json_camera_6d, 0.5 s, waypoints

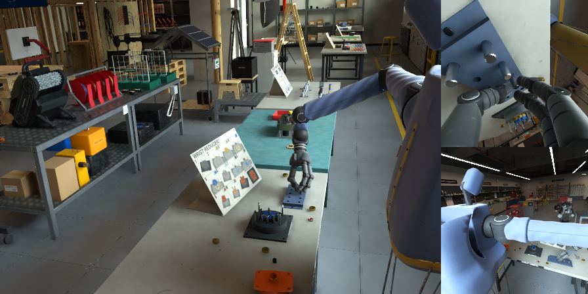R 366 187 1873, -8 94 -34, 65 -21 -73, 3, tips 0 -14 176, 15 13 178, -15 9 177. Base. Camera 871, -5 -94 -33
{"arm": {"position": [0.366, 0.187, 1.873], "rotation": [0.759, 0.274, 0.591, 0.647, -0.210, -0.733], "gripper": 0.003, "thumb": [0.000, -0.014, 0.176], "index": [0.015, 0.013, 0.178], "middle": [-0.015, 0.009, 0.177]}, "base": [0.000, 0.000, 0.000]}

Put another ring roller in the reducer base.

{"arm": {"position": [0.365, 0.172, 1.868], "rotation": [0.759, 0.274, 0.591, 0.647, -0.210, -0.733], "gripper": 0.000, "thumb": [0.000, -0.009, 0.175], "index": [0.015, 0.008, 0.176], "middle": [-0.015, 0.008, 0.177]}, "base": [0.000, 0.000, 0.000]}
